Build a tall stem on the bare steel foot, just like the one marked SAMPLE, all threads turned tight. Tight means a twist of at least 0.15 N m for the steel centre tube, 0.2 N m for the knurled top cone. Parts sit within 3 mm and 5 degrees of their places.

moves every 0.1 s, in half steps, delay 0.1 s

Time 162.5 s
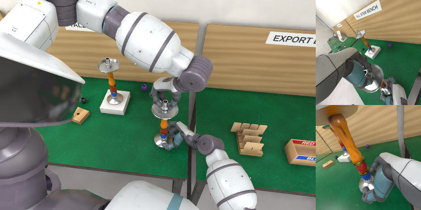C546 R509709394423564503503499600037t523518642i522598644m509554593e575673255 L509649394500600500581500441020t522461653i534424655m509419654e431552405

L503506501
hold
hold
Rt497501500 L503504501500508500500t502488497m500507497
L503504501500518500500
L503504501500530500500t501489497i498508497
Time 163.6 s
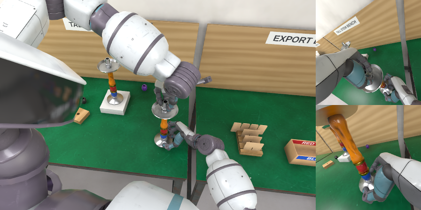C546 R509709394423564503503500600037t523518642i522598644m509554593e575673255 L509650394500600500538500407020t521462653i534424655m509419653e423546405

L499500498499604498500e396486506
L498500496499600498500e390492503
L497502499499594498500e390498502
Rt497502499i497500500e503502501 L497500499499590498500e399502498
L497500499498588496500e412496492
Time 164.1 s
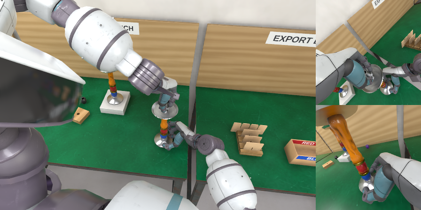C546 R509709394423564503503499600037t523518643i522597644m509554593e575673255 L508650393499600500441500419020t521462653i534424655m509419654e393543406

Ri497500500 L498500501498584496500
L498502501497574499500
L498502501497566499500e494456481
Ri497500501 L500500500497558499500
L501500502497542499500
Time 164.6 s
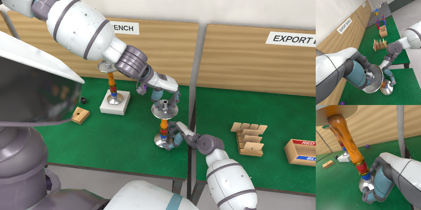C546 R509709394423564502503500600037t522518642i523598644m509554593e575673255 L507650393500600501403500477020t521462653i534424655m509419654e386533401

L501500502497530499500
L499500503500526500500e525472487
Ri497501501 L502500504500526500500
L502500504500526500500
L500502504500528500500
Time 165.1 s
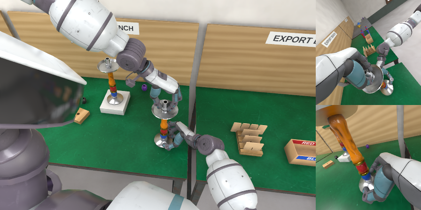C546 R509709394423564503503499600037t522518642i522598644m509554593e575673255 L507650393500600500400500505020t522463653i534425655m509419654e388531401

Rt497501500 L500502504500536500500
L500502504498546501500
L498502505498552501500e474608526
L498502505500564500500
L500502504501576502500e524584520
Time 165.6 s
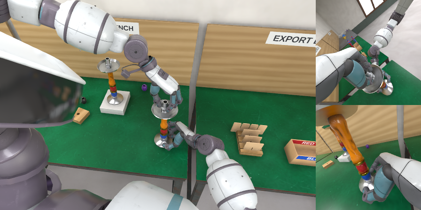C546 R509709394423564503503500600037t523518642i522597644m509554593e576673255 L507650393500600500408500539020t522462653i534424655m509419654e379554407

L501504506501586502500e554566518
L501504506501592502500e572548515
L501504506501598502500e590536511
L503504507501602502500e605522507
L505504507502602504500e612510502
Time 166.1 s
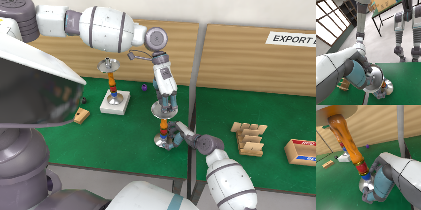C546 R509709394423564503503500600037t523518642i522598644m509554593e575673255 L507649394501600500464500593020t522462653i534424655m509419654e393571412

Ri497501500 L505504507502604504500e610502497
L504504505503604503500e609482490
L506504504504604505500e600472485
L506502504506604504500e589474484
L506504504503604503500e574480484
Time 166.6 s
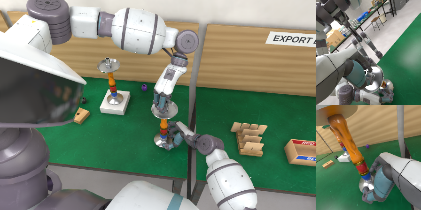C546 R509709394423564502503500600037t523518642i522598644m509554593e576673255 L508650394501600499564500577020t522462653i534424655m509420653e423570410

Rt497501500 L506504504505604502500
Ri497501501 L505502502505602502500e542474486
L505502502505574502500
L505500502504532500500
L503496503
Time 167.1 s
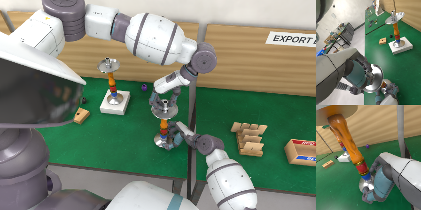C546 R509709394423564503503500600037t523519642i522598644m509554593e575673255 L508650394500600499600500507020t523462653i534424655m509420654e431566407

L502496504
L503496503
hold
hold
Rt496501500
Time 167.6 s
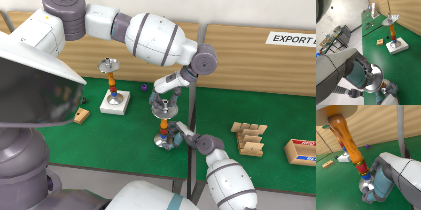C546 R509709394423564503503500600037t523518642i522598644m509554593e575673255 L508649394500600500600500507020t523462653i534424655m509419654e431565407

Lt500491498i498506498
Lt500496499i499503499m500502499
Lt500501500i500499500m500499500
Ri497500501 L501504502500494500500t500502500
L501506502500486500500t500502500i500499500m500499500
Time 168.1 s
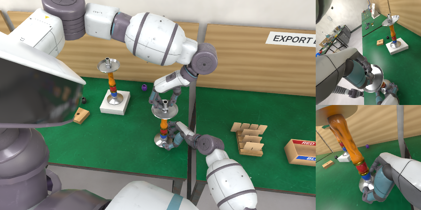C546 R509709394423564503503500600037t523518642i522598644m509554593e575673255 L508648394500600500600500507020t523461653i534423655m509419654e431565407

L501508502500458500500t500502500i500499500m500499500e494510502
L499510503500420500500t500503500i500498500m500498500e483520507
L499510503498398501500t500505500i500496500m500495500e464522511
L499510503497394499500i500496499m500495500e445524515
L497504503499394498500t500502500m500498500e428516516
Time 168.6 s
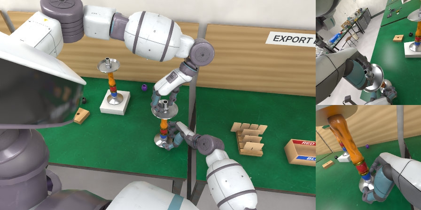C546 R509709394423564503503500600037t523518643i522598644m509554593e575673255 L508650394500600501583500556027t522465653i534420655m509416654e428568409

L496506502497394499500i500498500m500501500e415514515
L498504501497392497500t500501500i500497500e405508512
L499504503498392496500i499498500m500502500
L497500503498394496500t499501501m500501501e386496503
L496502502498396496500e392478496
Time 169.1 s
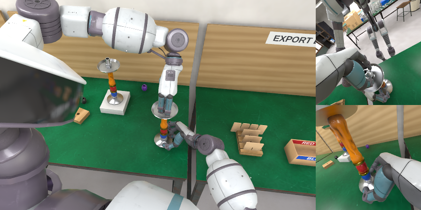C546 R509709394423564503503500600037t523518643i522598644m509554593e575673255 L508651394499600501489499599033t522468653i534415654m509415654e400570412

L499500503498398496500
L501500502498402496500e411456486
L500500500498410494500
Ri498500500 L502498499500420496500e458420479
L502500499500432496500e488404477
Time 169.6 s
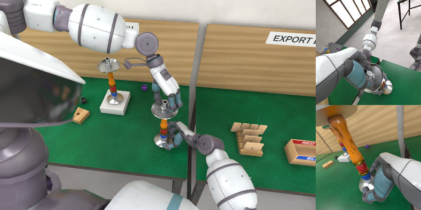C546 R509709394423564503503500600037t522518643i522598644m509554593e575673255 L508651394498600500419499559033t521469654i533415654m509415655e383560409

L502500499501448497500
Rt496500500 L502502499501460497500
L502502499501466497500e544394466
L503500501500466500500
L501500502501470502500e590374442
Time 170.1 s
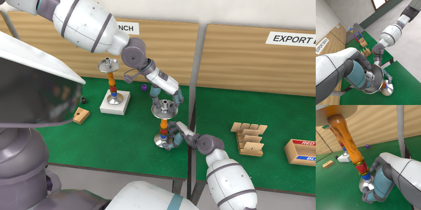C546 R509709394423564502503500600038t523518643i522598644m509554593e576673256 L508651393500600500401500511033t521469654i533415654m509415655e392528399

L501500502502478499500e569412453
L499502498500484500500e534460477
L497502499498486501500
L500502504498484501500e456544525
Ri498499500 L499502507500484500500
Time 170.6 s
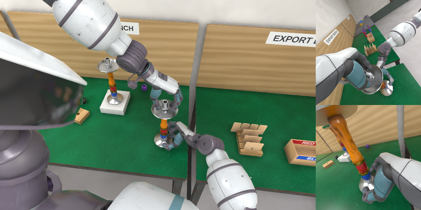C546 R509709394423564502503500600038t522518642i522598644m509554593e576673255 L508651393500600500400500492033t521469654i533415654m509415655e396521396

L502500506500484500500
L503500501500486500500
L503502501500486500500
L501502502500486500500
Ri498499501 L502502504500484500500
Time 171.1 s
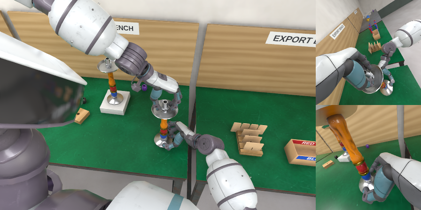C546 R509709394423564502503500600038t522518643i522598644m509554593e576673256 L508651393500600500402500478033t521469654i533415654m509415655e389531400

L501502502500480500500
Rt497501500 L501502502500456500500e490546517
L503502501500430500500e509548520
L503502503500416500500
L504504500500412500500e566522513
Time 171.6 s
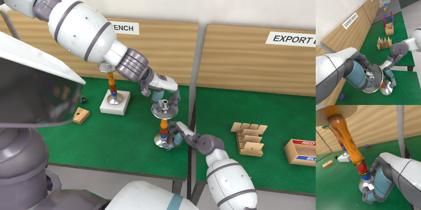C546 R509709394423564502503500600038t522518643i522598644m509554593e576673255 L508651393500600499415499447033t521469654i533415654m509415655e387539404

Rt497502499 L505502502500408500500e587504506
L505502502501404502500
L503506501502400504500e613508499
L503502503502396504500e617506493
L503502503502394504500e610512492
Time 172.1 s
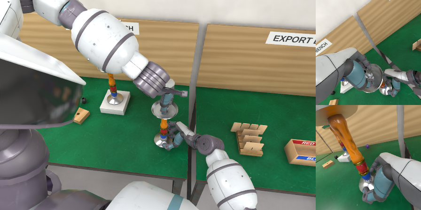C546 R509709394423564503503500600038t522518642i522598644m509554593e576673255 L508651394502600499486499401033t521469654i533415654m509415655e408543406

L503502503499394503500e604510484
L502506499499394503500e588516486
L503500503499400503500e567516489
L501506502498436505500
Rt497501500i498498500
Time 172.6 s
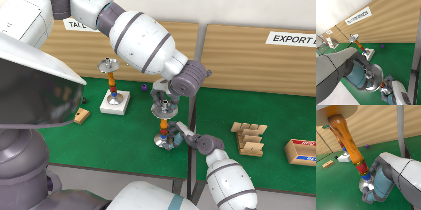C546 R509709394423564503503500600038t522518642i522598644m509554593e575673255 L508651394502600500574499433033t521469654i533415654m509415655e431548404

hold
L500502500500500500500
hold
hold
Lt500497500m500502500
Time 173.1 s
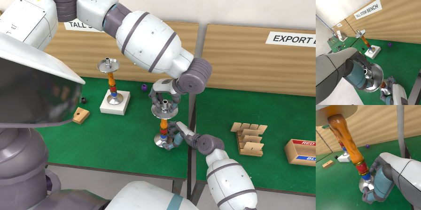C546 R509709394423564502503500600038t522518642i522598644m509554593e575672256 L508651394500600501581500441033t521469654i533415654m509415655e433548403

L501502502498502501500t500494500i500504501m500506500
hold
L501502502500502500500t500494500i500505500m500506500
Ri498498500 Lt500499499i500506499m500500499
L503502503500502500500i500507499
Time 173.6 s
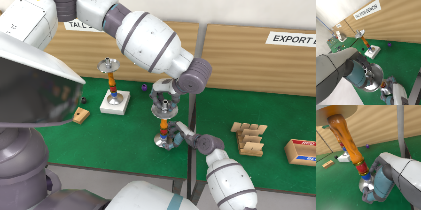C546 R509709394423564502503500600038t522518642i522598644m509554593e575672256 L508651394500600500580500440024t521464654i534420655m509419655e433548403

L503502503500504500500t500496499i500502500m500503499
L501502502500504500500t501491498i500502499m500506498
L501500502500510500500t501489498i499502499m499507499
L503502501500522500500i499503499
L503502501500554500500
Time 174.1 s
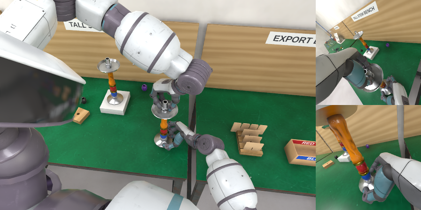C546 R509709394423564502503500600038t523518643i522598644m509554593e575672256 L508651394500600500575500434022t522462653i534421655m509420655e432548403

Ri498497501 L500502500500588500500m500506498e450472504
L500502500500602500500i499504499m500507498
L500500500500604500500t500489497i499505498m500508497e414474508
L501502502499604498500t500488497e401480508
L499502503499604498500e389486506
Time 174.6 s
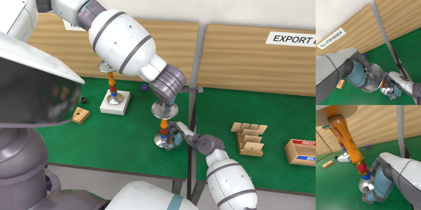C546 R509709394423564503503500600038t522518643i522598644m509554593e575672255 L508651393499600500502500400021t522462653i533421654m508420655e419542404

Ri498498500 L498500501499600498500t500488497i500504499e389498504
L498500501498594496500e393502500
L499500503498590496500
L499500503497586499500e424488491
Ri498498500 L501500502497582499500e458468483
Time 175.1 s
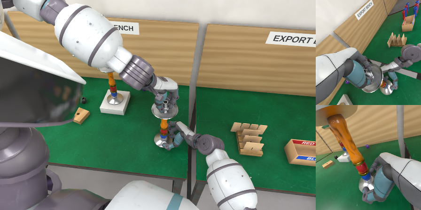C546 R509709394423564502503500600038t522518643i522598644m509554593e576673255 L508651393499600501419500442021t522462653i534422654m508420655e390539404

Rt497502499 L503502501497578499500
L503500503497556497500e514444477
Ri498498500 L502500504497530497500
L503500503497518499500
L503500503498514501500
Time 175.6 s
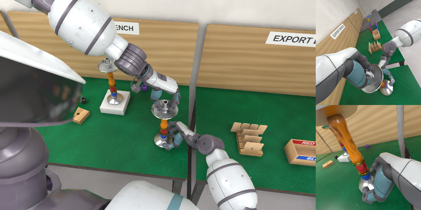C546 R509709394423564502503500600038t522518642i522598644m509554593e575672255 L507651393500600500401500484021t522462653i534422654m508420655e392526399

L503500501500514500500
L502502499500514500500e540458476
L503500503498512501500e551452472
Rt497503499 L504500505501512502500e532474484
L504500505501512502500t499488496e500508504
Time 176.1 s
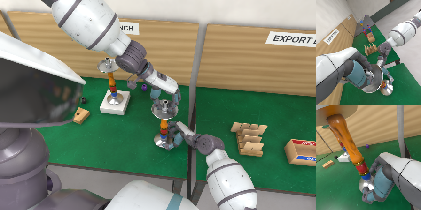C546 R509709394423564502503500600038t522518642i522598644m509554593e576673256 L508651393500600500400500497021t522463654i534422654m508421655e400517393

L503502501500514500500e472534521
Rt497502500 L503502501498514501500e451556532
L502502504498516501500
L502502504498528501500
L502502504500538500500
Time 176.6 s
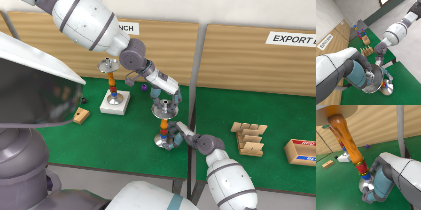C546 R509709394423564502503500600038t523518642i522598644m509554593e576673255 L508651393500600501401500515021t521463653i534423654m508421655e387535402

L499502507498542501500e450614535
L500502504498548501500
L502502504498562501500e493606525
L500502504499576503500
L502502504499588503500e552574519
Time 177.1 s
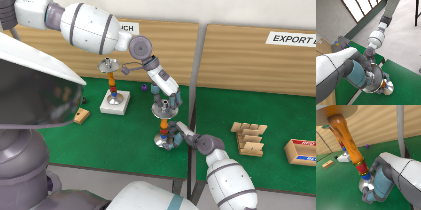C546 R509709394423564503503500600038t523518643i522598644m509554593e576673255 L507651393501600501422500563021t522463653i534423654m508421655e382563409

L502502504499594503500
L503502503499600503500e594538512
L503504503500604504500
Ri498497501 L503502503501606506500e616512500
L503502503502608506500e615498494
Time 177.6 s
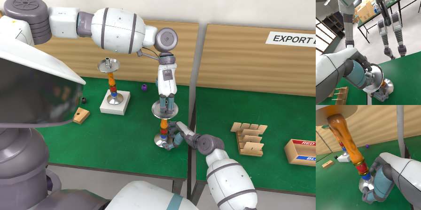C546 R509709394423564502503500600038t523518643i522598644m509554593e576673255 L508651394502600500504500600021t522463653i534423654m508421655e405572412

L503502501502608506500
L503502501502606506500e597494487
L503502501502606504500e582484484
L504502500503608503500t498487497m501507498e571470483
L504502498503608503500e565446479
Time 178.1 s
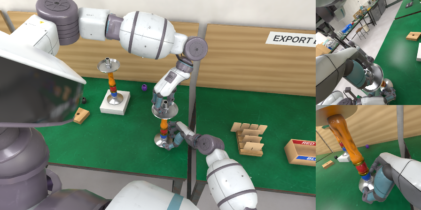C546 R509709394423564503503500600038t523518643i522598644m509554593e576672255 L508651394502600499580499560021t522463653i534423654m508421655e424571410

Rt496503499i498498500 L502502499504600505500e544444481
L502502499503562503500
L501502502503522503500
hold
L501502502501500502500
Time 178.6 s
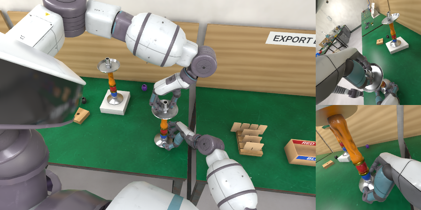C546 R509709394423564502503500600037t522518642i522598644m509554593e576673255 L508651394500600500600500506021t522462653i534422654m510420655e433562406

hold
Lt498491498i499503500m500505498
Lt499497499i500501500m500502499
L501502502500498500500t500501500i500499500m500499500
L501502502500492500500
L499502503500480500500t500501500i500499500m500499500
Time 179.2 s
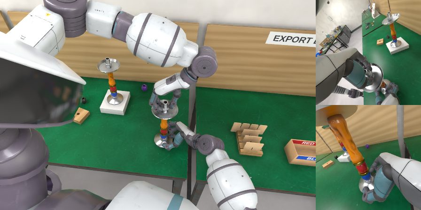C546 R509709394423564502503500600037t522518642i522598644m509554593e576673255 L508651394500600500600500508024t522464653i534421654m510419655e433562406

L499504503500446500500i500499500m500499500e487512506
L500504504499412498500t500503500i500497500m500497500
L498502505499396498500t500505500i500494500m500496500e456520514
Ri499496500 L498502505497392499500i499494500e439514515
Rt497502499 L498500505497392499500t500502500i499497500e428512516
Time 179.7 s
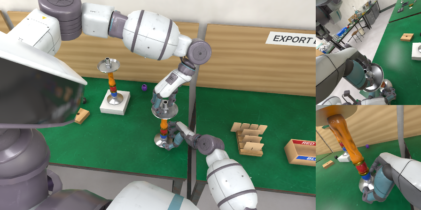C546 R509709394423564502503500600037t522518643i522598644m509554593e576673255 L508651394500600501566499575034t522469654i534415655m510415655e424566409

L499500503497392499500i499500500e415510515
L499500503497392497500i500501500m499501499e401504512
L497500503498394496500e392494507
L497500503498394496500e390488502
L499500503498394496500e394478496
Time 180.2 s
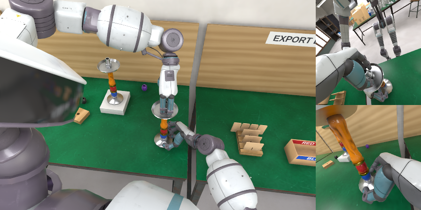C546 R509709394423564502503500600038t523518642i523598644m509554593e576673255 L508651394498600501474498596034t522469654i534415655m509416654e400565411

L498500501498398496500e404464489
L500498500498404494500e423446483
L503498501498412494500
Re497502499 L502500499498420496500e479404472
L502500499501434497500
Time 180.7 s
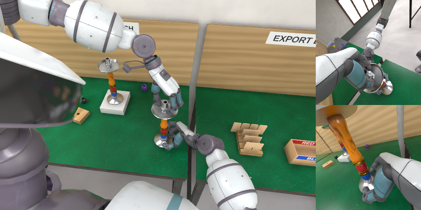C546 R509709394423564502503500600038t523518642i523598644m509554593e576673255 L508651393499600499413499549034t522469654i534415655m509416654e385553408

L503498501501450497500
L502502499501460497500
Ri498496500 L501502502501462497500
L499500503500466500500e580392444
L498500501499478503500e545444468
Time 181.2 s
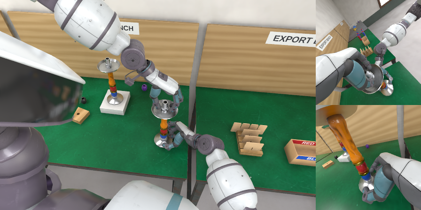C546 R509709394423564502503500600037t523518642i522598644m509554593e576673256 L508651393500600500400500504034t522469654i534415655m509416654e400519395

L497502499501486502500e513484490
L500500504500488500500e494500501
L503502501500488500500
L503504501500488500500
L502500506500488500500
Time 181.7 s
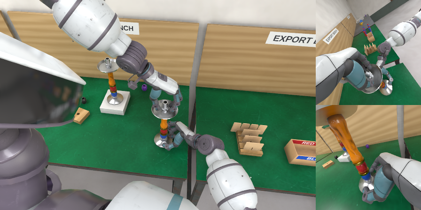C546 R509709394423564502503500600037t523518642i522598644m509554593e576673256 L508651393499600500400499492034t522469654i534415655m509416654e396522396

L501500506500488500500
L501500502500490500500
Rt496502500 L501502502499490498500
L501502502499488498500
L501502502500488500500
